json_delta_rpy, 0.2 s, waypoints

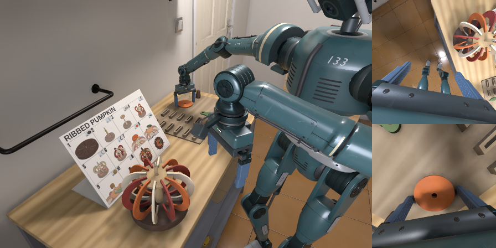R 202 -750 22, 0 1 -100, 100 8 0, 109. L 477 109 327, 0 0 -100, 0 -100 0, 110. Base. Camera 734 462 719, -34 -77 -54, -91 41 -1

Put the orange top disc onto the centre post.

{"right": {"position": {"x": -0.1, "y": 0.1, "z": -0.1}, "grip": 0.65}}
